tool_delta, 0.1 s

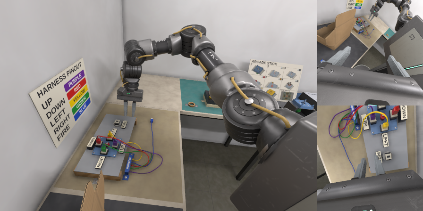R -96 466 544, -3 96 -28, -100 -1 5, 24. L 138 237 -169, -19 44 88, 89 -30 34, 110. Base. Camera 1418, 6 60 80, 100 -10 0

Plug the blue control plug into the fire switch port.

R473469497500479499500 L500500500 B500500500
